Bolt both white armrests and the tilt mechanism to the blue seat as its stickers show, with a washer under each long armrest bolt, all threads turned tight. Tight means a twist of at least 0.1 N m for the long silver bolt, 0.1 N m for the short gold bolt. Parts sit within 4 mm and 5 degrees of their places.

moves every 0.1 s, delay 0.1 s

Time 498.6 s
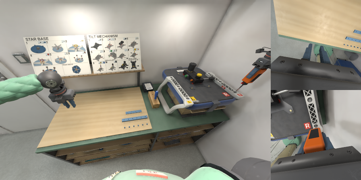C543 R694586380500600501598500518042e696555255 L397620344500600500599500516026e307556256 E494543

R478476504
R461481507500500500500
R448486510
R441488513
R439490515
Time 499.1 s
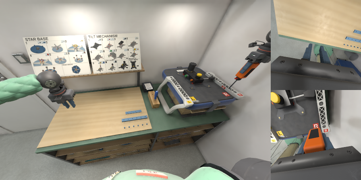C543 R673578385500600500598499519042e695551263 L396619344500600500599500516026e306555255 E494543

R439491515
R440492514e493482533 Le500501505
R440492514500501501500e491480534
R438491514e489477538
R438493514
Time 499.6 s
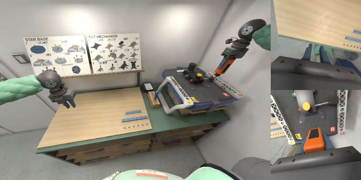C543 R640575393500600500598500518042e691542279 L397620343500600500599500516026e307556255 E494543

R440493514
R439494514
R439495515e479478546
R439496515500501500500e477478546
R440498515e475480546
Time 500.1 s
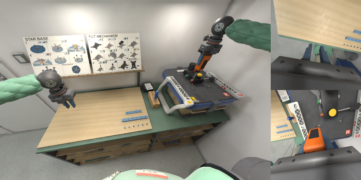C543 R608573402500600500598500518042e682532299 L397619343500600500599500516026e307556255 E494543

R440500515e472482547
R442505515e470484546
R443510516e467486547
R447519517e467494546
R452529518501501500500e468500543
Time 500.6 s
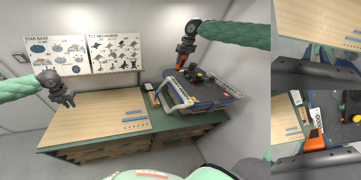C543 R577579411500600500598500517042e668525322 L397620343500600500599500516026e307556255 E494543

R459539518e469506540
R465545518e470509537
R472549518e472515534
R475552518e471516533
R479551516e473520530
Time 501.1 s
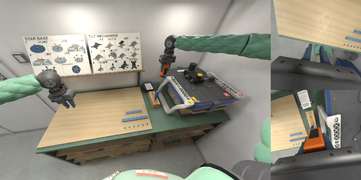C543 R558604420500600500599500516042e654529339 L397620343500600500599500516026e307556254 E494543

R481554515e474523528
R484555514e473524527
R487553512e476525523
R492545507500501500500e482523517
R498534503e488519511
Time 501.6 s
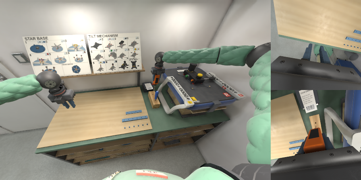C543 R549633427500600500599500516042e643541350 L397620343500600500599500516026e308556254 E494543

R502517501e492512507
R502504500e495506504
Re495503504
hold
hold
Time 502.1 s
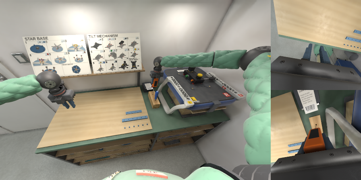C543 R549638428500600500599500516042e642543351 L397620343500600500599500516026e307556254 E494543

hold
hold
R503498499
R504498500
hold
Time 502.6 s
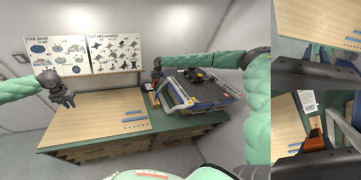C543 R549639428500600500599500516042e643544351 L397620343500600500599500516026e308556254 E494543

R502498499
hold
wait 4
R501502499
R501506499
R501507499
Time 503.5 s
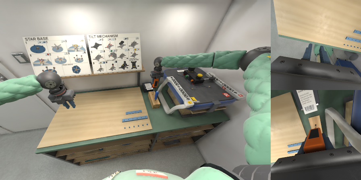C543 R550640428500600500599500516042e642545351 L397620343500600500599500516026e308556254 E494543

R501505499
R501505499
R502505499e492504506
R502506499e492504506
R501507499e492507506
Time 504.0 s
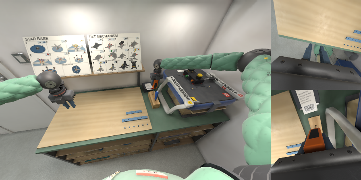C543 R550644428500600500599500516042e642545352 L397620343500600500599500516026e308556254 E494543

R501512499e492508506
R501515499
R501515499
R501516499
R501514499
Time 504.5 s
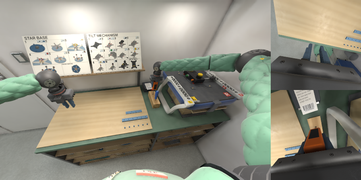C543 R550651428500600500599500516042e641549353 L397619343500600500599500516026e308556254 E494543

R501511498
R501507498
R501504499
R501501499500500500500
R501499499
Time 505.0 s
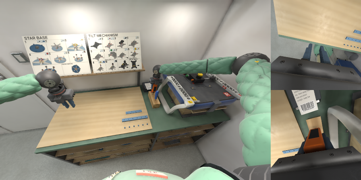C543 R550657428500600500599500516042e640551353 L397619343500600500599500516026e308556254 E494543

hold
hold
R501499499500500500522
hold
hold
hold
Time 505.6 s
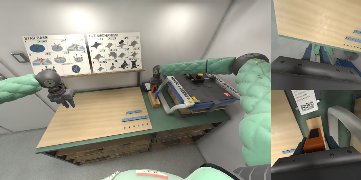C543 R550657428500600500599500516064e640551353 L397619343500600500599500516026e308556254 E494543

hold
hold
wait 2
R501493499
R501482499e497493502
R501473499e497489502
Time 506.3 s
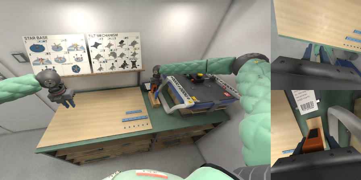C543 R550655428500600500599500516064e640550353 L397619343500600500599500516026e308555254 E494543

R501470499e498489501
R501471498e499492500 Le501502506
R501469499e498491501
R502469497e499489500
R503468492e503490497
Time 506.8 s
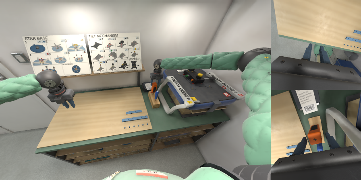C543 R550640428500600500599500516064e643542351 L397619343500600500599500516026e308556254 E494543

R504463482e509487492
R506461470e514485487
R508460461e519486482
R508461457e519487481
R507465458e519490481
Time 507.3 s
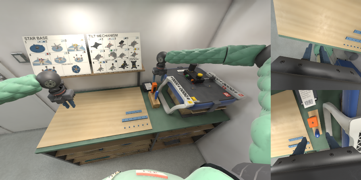C543 R552620414500600501599500516064e654534340 L397619343500600500599500516026e308556254 E494543

R506472464e515491484
R505481475
R503491489
hold
hold
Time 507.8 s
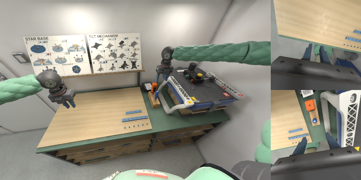C543 R554610402500600501599500516064e659531335 L397620343500600500599500516026e307556255 E494543

hold
R501499498
hold
hold
hold
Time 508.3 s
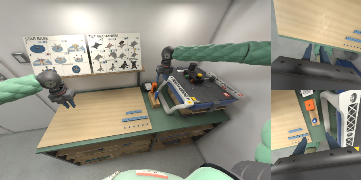C543 R554610401500600500599500516064e659531334 L397620343500600500599500516026e307556254 E494543

hold
hold
hold
hold
hold
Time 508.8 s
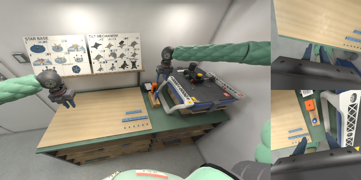C543 R554611401500600500599500516064e659531334 L397620343500600500599500516026e307556254 E494543

hold
hold
hold
hold
hold
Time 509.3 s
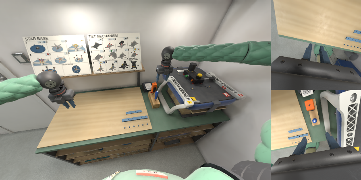C543 R554611401500600500599500516064e659531334 L397620343500600500599500516026e307556254 E494543

done
